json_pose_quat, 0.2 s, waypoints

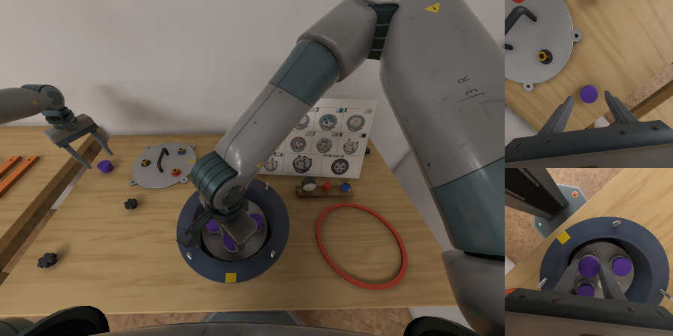R 305 59 116, 0 0 -100, 71 71 0, 48. L 628 629 68, 0 0 -100, -87 50 0, 76. Base. Camera 133 5 604, 65 1 -76, 2 -100 0
{"right": {"position": [0.305, 0.059, 0.116], "rotation": [0.001, 0.382, 0.924, 0.001], "gripper": 0.048}, "left": {"position": [0.628, 0.629, 0.068], "rotation": [0.002, 0.501, -0.865, 0.001], "gripper": 0.076}, "base": [0.000, 0.000, 0.000]}

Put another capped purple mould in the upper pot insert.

{"right": {"position": [0.305, 0.060, 0.106], "gripper": 0.038}, "left": {"position": [0.628, 0.630, 0.051]}}
